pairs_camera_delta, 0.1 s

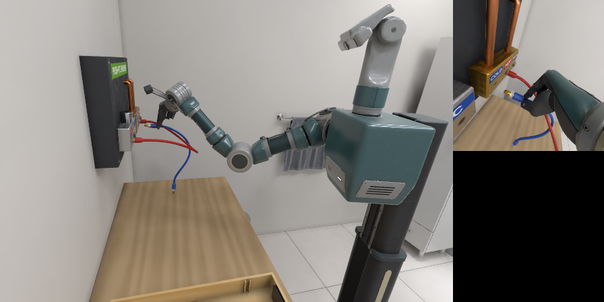R -287 -114 1022, -42 78 46, -22 -58 78, 1, tips 16 33 125, 17 52 126, 7 45 63, -10 43 56, -22 42 50. Base. Camera 635, 6 -94 -34

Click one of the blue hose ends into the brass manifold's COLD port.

position x=+0 y=+0 z=+0 grip=-1 thumb thumb_x=+3 thumb_y=+31 thumb_z=-13 index index_x=+6 index_y=-32 index_z=-17 middle middle_x=+0 middle_y=+0 middle_z=+0 ring ring_x=+0 ring_y=+0 ring_z=+0 little little_x=+0 little_y=+0 little_z=+0 | base forward=+0 left=+0 turn_left=+0.0
